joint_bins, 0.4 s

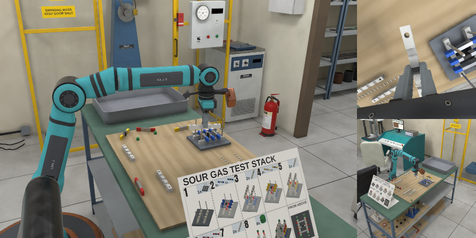R joints -37 13 77 0 90 7, 643 434 171, 0 0 -100, -50 86 0, 13. Base. Camera 1065 -829 758, -37 84 -39, 92 40 1

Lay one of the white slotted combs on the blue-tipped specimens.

111 149 98 128 139 101 1 128 128 128
